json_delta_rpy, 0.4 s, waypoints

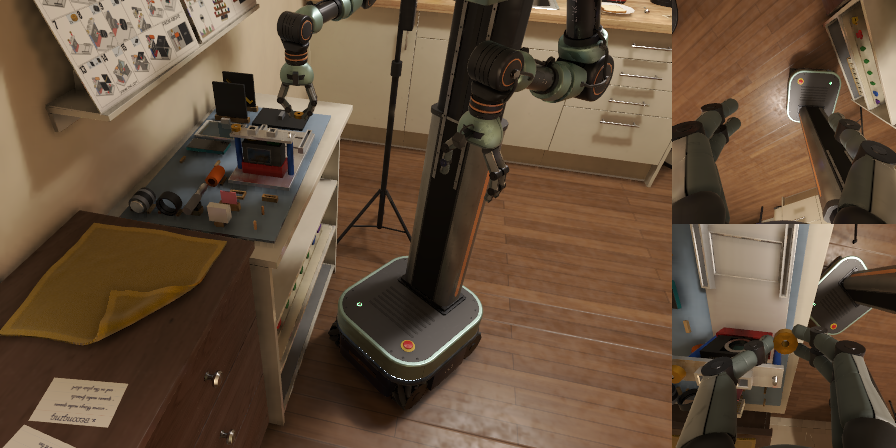R 243 -325 176, -2 -1 -100, -74 68 1, 19, tips 0 -19 146, 12 17 147, -12 18 146. L 251 252 254, 0 0 -100, 0 -100 0, 100, tips 0 60 146, 12 -58 147, -12 -58 147. Base. Camera 992 671 789, -52 -57 -63, -75 66 2

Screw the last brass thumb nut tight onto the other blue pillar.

{"right": {"position": {"x": 61.0, "y": 39.7, "z": 5.5}, "rotation": {"roll": 0.3, "pitch": 0.5, "yaw": 30.0}, "grip": 0.03, "thumb": {"thumb_x": 0.0, "thumb_y": 2.5, "thumb_z": -1.0}, "index": {"index_x": 0.0, "index_y": -2.5, "index_z": -1.0}, "middle": {"middle_x": 0.0, "middle_y": -1.5, "middle_z": 0.0}}, "left": {"position": {"x": -0.2, "y": -0.3, "z": 0.0}, "rotation": {"roll": -0.1, "pitch": 0.0, "yaw": 0.0}, "thumb": {"thumb_x": 0.0, "thumb_y": -0.9, "thumb_z": -0.3}, "index": {"index_x": 0.0, "index_y": 0.1, "index_z": 0.2}, "middle": {"middle_x": 0.0, "middle_y": 0.1, "middle_z": 0.2}}, "base": {"forward": 0.0, "left": 0.4, "turn_left": 0.0}}
